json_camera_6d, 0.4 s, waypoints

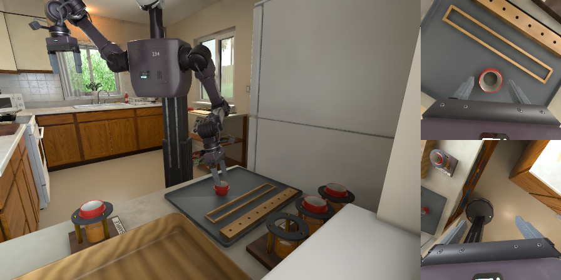R -580 -283 831, 1 96 26, -96 -6 27, 110. L 46 156 853, 28 95 14, -38 25 -89, 75. Base. Camera 452, -1 -97 -26
{"right": {"position": [-0.580, -0.283, 0.831], "rotation": [-0.274, 0.255, -0.928, -0.962, -0.064, 0.266], "gripper": 0.110}, "left": {"position": [0.046, 0.156, 0.853], "rotation": [0.881, -0.193, -0.433, -0.383, 0.245, -0.890], "gripper": 0.075}, "base": [0.000, 0.000, 0.000]}

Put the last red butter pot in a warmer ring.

{"right": {"position": [-0.580, -0.283, 0.831], "rotation": [-0.274, 0.254, -0.928, -0.962, -0.064, 0.266], "gripper": 0.110}, "left": {"position": [0.046, 0.169, 0.857], "rotation": [0.880, -0.193, -0.433, -0.384, 0.245, -0.890], "gripper": 0.075}, "base": [0.000, 0.000, 0.000]}
